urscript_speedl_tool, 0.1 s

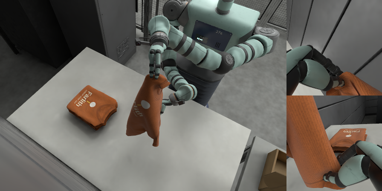R 69 871 423, -39 58 -72, -88 0 48, 0, tips 13 30 105, 18 40 105, 4 41 105. L 40 476 376, -7 54 -84, 4 84 54, 0, tips 11 -30 105, 18 -41 105, 2 -44 107. Base. Camera 1028, 2 85 53, 100 -2 0

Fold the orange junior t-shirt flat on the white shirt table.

speedl(in_tool([0.013, 0.010, -0.012, -0.02, -0.03, -0.10]), a=5) # right
rq_move(253) # right
set_thumb([0.000, 0.000, 0.000]) # right
set_index([0.000, 0.000, 0.000]) # right
set_middle([0.000, 0.000, 0.000]) # right
speedl(in_tool([-0.033, -0.021, 0.002, -0.01, 0.04, 0.03]), a=5) # left
rq_move(255) # left
set_thumb([0.000, 0.000, 0.000]) # left
set_index([0.000, 0.000, 0.000]) # left
set_middle([0.000, 0.000, 0.000]) # left
set_base([0.000, 0.000, 0.00])
